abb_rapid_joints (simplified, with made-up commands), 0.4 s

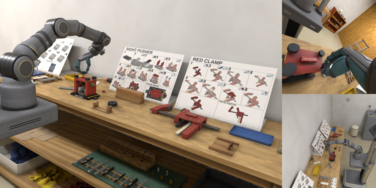R joints -9 49 -11 58 35 103 -140, 498 99 130, 1 4 -100, -75 66 2, 17, tips 12 23 105, 20 53 105, 5 53 105. Torso joints 559. Base. Camera -444 -924 422, 80 53 -28, 57 -82 7
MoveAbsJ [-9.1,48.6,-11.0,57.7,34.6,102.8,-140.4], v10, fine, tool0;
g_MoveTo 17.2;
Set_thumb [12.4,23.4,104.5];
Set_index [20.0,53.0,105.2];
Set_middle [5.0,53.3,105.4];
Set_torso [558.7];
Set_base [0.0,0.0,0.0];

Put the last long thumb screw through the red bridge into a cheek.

MoveAbsJ [-9.8,53.9,-9.4,50.0,29.0,108.7,-148.8], v80, fine, tool0;
g_MoveTo 2.1;
Set_thumb [13.1,36.0,101.3];
Set_index [18.8,47.0,103.4];
Set_middle [4.8,46.1,102.6];
Set_base [0.0,-0.1,0.0];
